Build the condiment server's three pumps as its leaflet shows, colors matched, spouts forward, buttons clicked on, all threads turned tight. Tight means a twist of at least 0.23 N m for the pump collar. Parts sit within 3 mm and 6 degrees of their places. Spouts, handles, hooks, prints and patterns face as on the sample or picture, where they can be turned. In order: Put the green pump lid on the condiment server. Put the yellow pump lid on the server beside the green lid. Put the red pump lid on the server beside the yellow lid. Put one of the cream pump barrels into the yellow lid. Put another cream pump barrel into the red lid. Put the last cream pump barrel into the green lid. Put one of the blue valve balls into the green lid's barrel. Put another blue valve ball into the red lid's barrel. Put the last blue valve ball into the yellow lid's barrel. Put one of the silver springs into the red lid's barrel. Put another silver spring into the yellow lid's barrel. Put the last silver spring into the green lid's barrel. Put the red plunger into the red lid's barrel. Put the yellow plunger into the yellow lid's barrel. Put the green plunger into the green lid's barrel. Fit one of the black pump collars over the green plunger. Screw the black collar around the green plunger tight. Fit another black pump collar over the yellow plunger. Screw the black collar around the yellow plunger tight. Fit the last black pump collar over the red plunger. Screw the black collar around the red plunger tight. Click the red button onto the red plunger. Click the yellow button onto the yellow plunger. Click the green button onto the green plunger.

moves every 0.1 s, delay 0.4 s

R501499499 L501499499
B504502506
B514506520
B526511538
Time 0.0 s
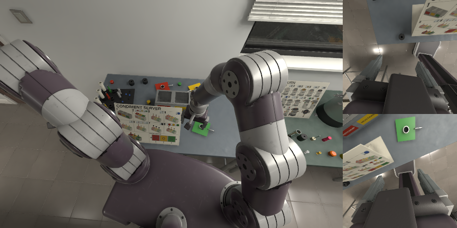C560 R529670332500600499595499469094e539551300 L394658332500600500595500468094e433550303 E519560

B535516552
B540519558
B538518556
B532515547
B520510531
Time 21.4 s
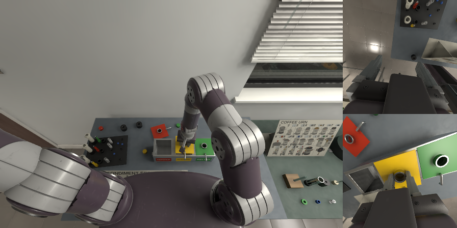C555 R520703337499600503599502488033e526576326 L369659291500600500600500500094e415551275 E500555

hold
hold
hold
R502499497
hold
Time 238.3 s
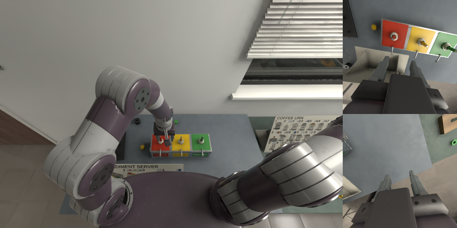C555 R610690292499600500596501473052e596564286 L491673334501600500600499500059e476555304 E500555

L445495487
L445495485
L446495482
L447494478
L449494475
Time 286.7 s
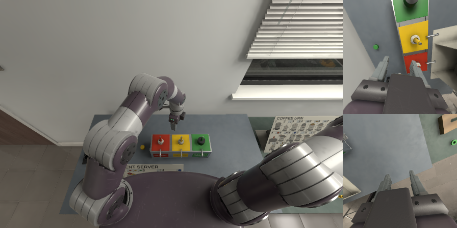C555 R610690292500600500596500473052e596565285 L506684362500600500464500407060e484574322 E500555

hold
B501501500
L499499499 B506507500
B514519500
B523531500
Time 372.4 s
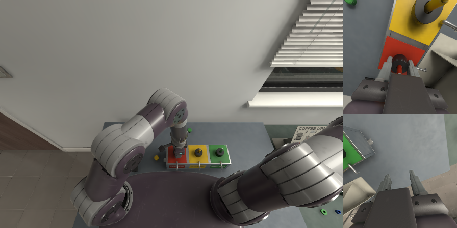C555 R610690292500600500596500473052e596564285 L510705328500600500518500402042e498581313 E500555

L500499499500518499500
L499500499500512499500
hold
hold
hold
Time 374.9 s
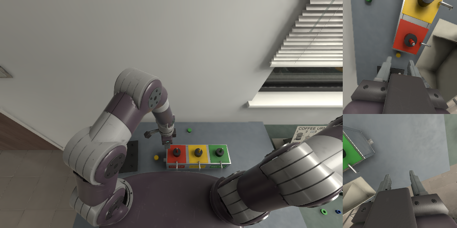C555 R609690292500600500596500473052e596564286 L493685335501600500513500401046e482562311 E500555

L451517519501482501500
L451518518500482500500
L451517518500483500500
L451517518501483501500
L451518518501483501500
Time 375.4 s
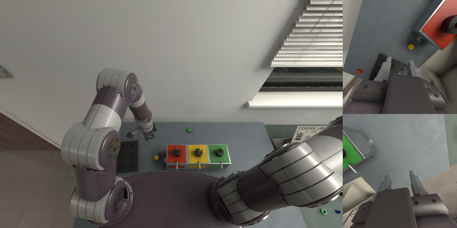C555 R610690292500600500596501473052e596564285 L467695345500600500544500410046e465570323 E500555

L451518519501483501500
L451518519501482501500
L451518518500482501500
L450518519500482501500
L451517519501483501500
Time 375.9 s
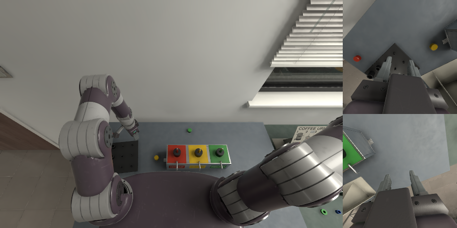C555 R610690292500600500596500473052e596564285 L442704355501600499570499428046e446580330 E500555

L452517519501483501500
L452518518501483501500
L452519518500483501500
L456519517500484501500
L464518514501487501500
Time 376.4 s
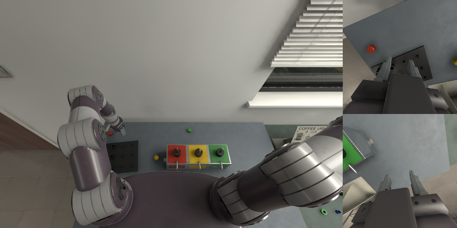C555 R610690292500600500596500473052e596564285 L416714365501600499589499454046e429595332 E500555

L476515509501491502500
L487511505501495501500
L495505502501498501500
hold
L500500499
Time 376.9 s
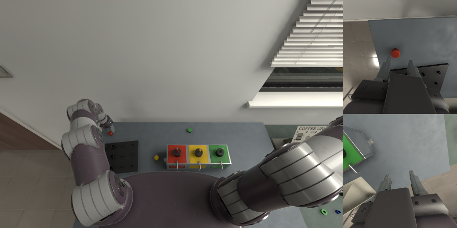C555 R610690292500600500596500473052e597564285 L395723373501600499598499480046e417615331 E500555

L500500499
L500500499
L500504499
L500509499
L500516499
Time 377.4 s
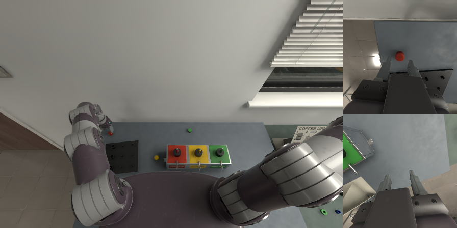C555 R610690292500600500596500473052e596564285 L392726374500600500599500483046e416620330 E500555

L500520499
L500518499
L500512499
L500505499
L500501499
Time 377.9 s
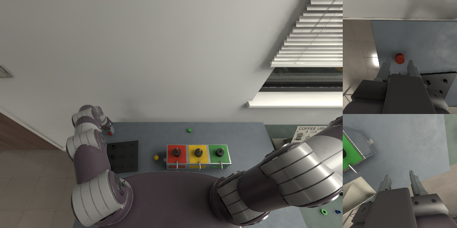C555 R610690292500600500596500473052e596564285 L392730374500600500599500483046e416625330 E500555

hold
L500499499500500500477
hold
hold
hold
hold
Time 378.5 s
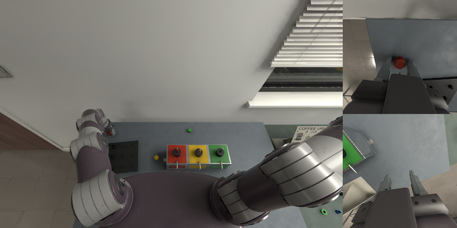C555 R610690292500600500596500473052e596564285 L392736374500600500599500483046e417632328 E500555

L500499499500500500493
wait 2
L500493500
L502486499
L513480495
L526476489500499500500
L538474484500498500500
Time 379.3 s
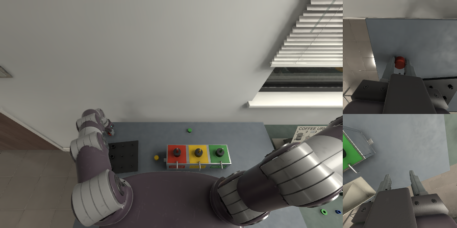C555 R610690292500600500596500473052e596564285 L392736374500600500599500483029e417632328 E500555

L547475480500498499500
L550477479499498499500
L550478480499498499500
L550479480499498499500
L550479479499498499500
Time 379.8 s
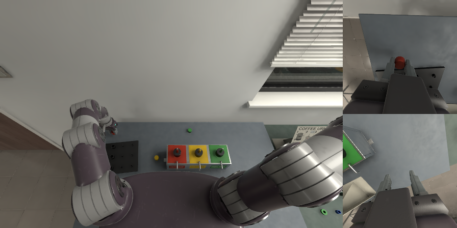C555 R610690292500600500596500473052e597564285 L402726371499600501599501484029e421613331 E500555

L550479479499498499500
L550479480499498499500
L549479480499498499500
L550479480499497499500
L550479480
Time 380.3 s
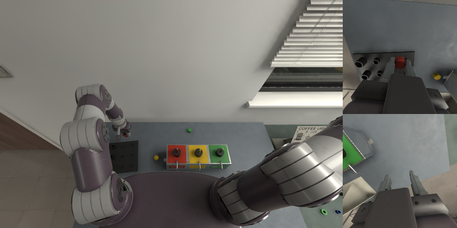C555 R610690292500600500596500473052e596564285 L431713359499600501599501489029e435593332 E500555

L550479480500498500500
L549479480500498500500
L549479481499498499500
L550479480499498499500
L549479480499498499500
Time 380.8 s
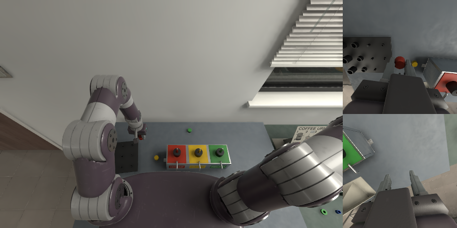C555 R610690292500600500596500473052e596564285 L458702349499600500600501493029e454580329 E500555

L549479480500498499500
L549480481500497499500
L546483482
L540487484499498499500
L529494488
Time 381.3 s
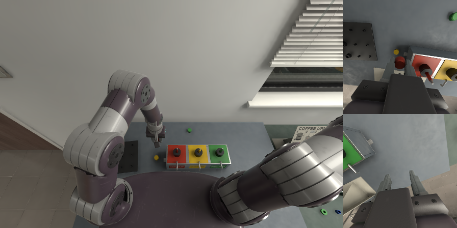C555 R610690292500600500596500473052e596564286 L484691340499600501600501497029e474569319 E500555

L517500493
L507501497
hold
hold
L501500497
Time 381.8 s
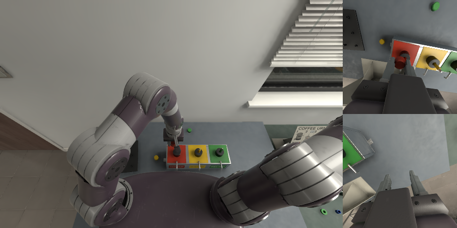C555 R609690292500600500596500473052e595564286 L503685332499600500600501500029e486564309 E500555

L504500495
L506500491
L508500488
L506501491
L502502495
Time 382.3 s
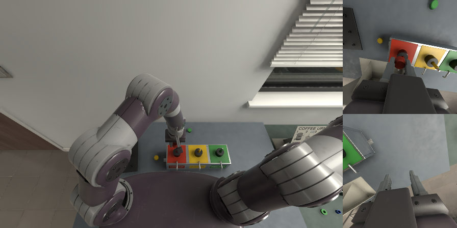C555 R610690292500600500596500473052e596564286 L506685331500600500600500500029e488564309 E500555

L500502498
hold
hold
L499499499
hold
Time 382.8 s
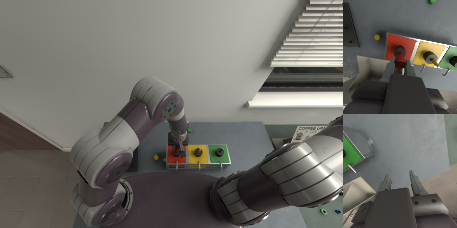C555 R609690292500600500596500473052e596564286 L509686327500600500600500500029e491565307 E500555

L499502499
L499504499
L499505499
L499504499
L499505499
L500508499
L500507500
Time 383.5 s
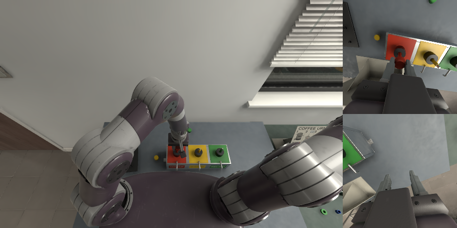C555 R609690292500600500596500473052e596564286 L509687327500600500600500500029e491566307 E500555

L499505499
L499506499
L499508499
L499509499
L500499500
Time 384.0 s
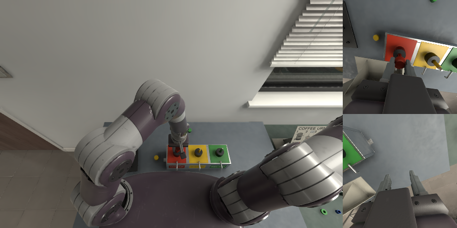C555 R610690292500600500596500473052e596564286 L510690327500600500600500500029e492568308 E500555

L500499500
hold
hold
hold
hold
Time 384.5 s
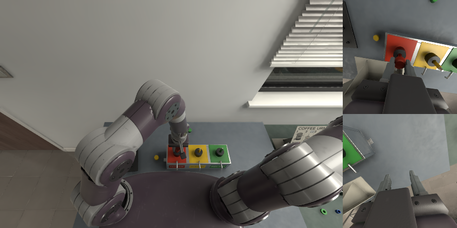C555 R610690292500600500596500473052e596564286 L510690327500600500600500500029e493568308 E500555

L498499499
L498499499500500500517
hold
hold
hold
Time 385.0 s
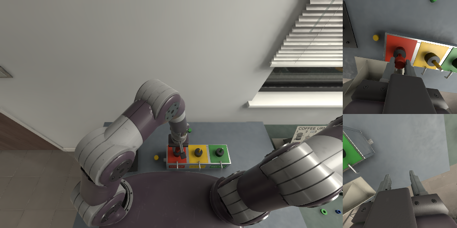C555 R610690292500600500596500473052e596564286 L510690327500600500600500500029e493568308 E500555

L499499499
L499494499
L498487499
L496479499
L491474500
L478480502
